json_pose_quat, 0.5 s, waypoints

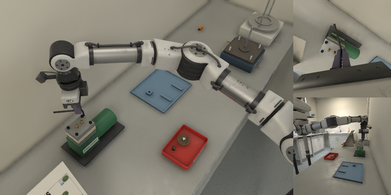R 864 189 168, -1 -1 -100, 64 -76 0, 4. Base. Camera 379 533 866, 36 -55 -75, -82 -57 3
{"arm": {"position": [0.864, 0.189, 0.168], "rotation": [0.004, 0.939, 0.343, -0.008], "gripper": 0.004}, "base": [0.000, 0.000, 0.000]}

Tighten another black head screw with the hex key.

{"arm": {"position": [0.867, 0.188, 0.168], "rotation": [0.004, 0.994, 0.111, -0.004], "gripper": 0.000}}
